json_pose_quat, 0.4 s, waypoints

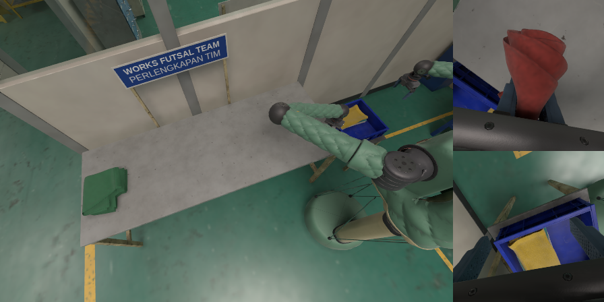R 597 -511 996, 0 1 -100, -98 18 0, 110. L 551 36 893, -1 -1 -100, 86 50 -1, 24. Base. Camera 0 905 2160, 46 -7 -88, -33 -94 -9
{"right": {"position": [0.597, -0.511, 0.996], "rotation": [0.003, -0.642, 0.767, 0.001], "gripper": 0.110}, "left": {"position": [0.551, 0.036, 0.893], "rotation": [0.002, -0.498, -0.867, 0.004], "gripper": 0.024}, "base": [0.000, 0.000, 0.000]}

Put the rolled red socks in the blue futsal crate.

{"left": {"position": [0.540, -0.126, 0.887], "rotation": [0.008, -0.641, -0.767, 0.013]}}
